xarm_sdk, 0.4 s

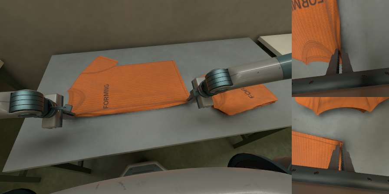R 457 -294 824, 31 0 -95, -95 -1 -31, 7. L 451 314 824, 31 1 -95, -95 -1 -31, 8. Base. Head -8 55. Camera 126 -10 1393, 56 -8 -82, -14 -99 0
right.set_servo_cartesian([457.3, -294.4, 823.9, -162.2, -0.2, -89.5])
right.set_gripper_position(47)
left.set_servo_cartesian([450.8, 314.5, 824.4, -162.2, 0.2, -89.3])
left.set_gripper_position(51)
base.move(0.0, 0.0, 0.0)
head.move(-7.9, 55.1)

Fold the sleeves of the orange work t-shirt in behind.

right.set_servo_cartesian([457.4, -295.0, 824.1, -162.7, 0.3, -89.5])
right.set_gripper_position(67)
left.set_servo_cartesian([450.9, 314.8, 824.6, -162.8, -0.2, -89.3])
left.set_gripper_position(84)
base.move(0.0, 0.1, 0.0)
